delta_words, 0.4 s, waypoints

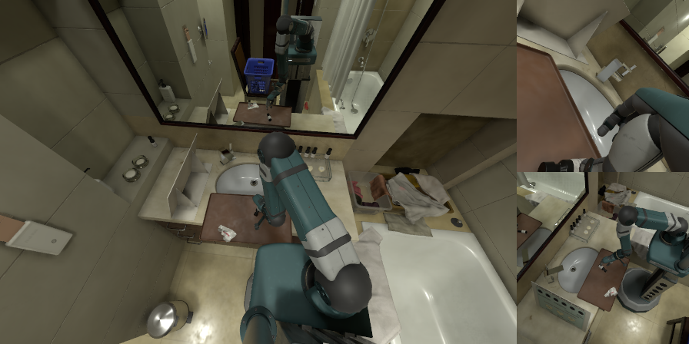R -4 873 391, -7 97 21, -46 -22 86, 22, tips 15 21 125, 15 73 126, 6 43 74. Base. Head 8 55. Camera 1756, 0 82 57, 100 0 0

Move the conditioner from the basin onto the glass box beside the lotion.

R left 5 up 4 near 5 tipaway 6 ccw 20 tipright 18t500500499i500500500m500500500 B500500500 E500500
